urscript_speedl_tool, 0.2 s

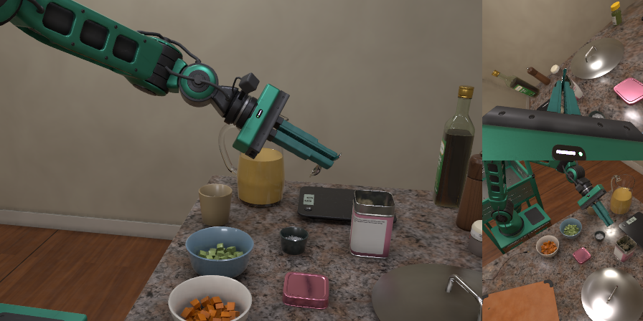R 163 294 828, 88 47 -12, -44 67 -59, 7. Camera 491, 0 34 94, 100 -1 0

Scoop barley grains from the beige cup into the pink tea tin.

speedl(in_tool([-0.085, 0.003, -0.122, -0.20, -0.11, -0.62]), a=5)
rq_move(255)
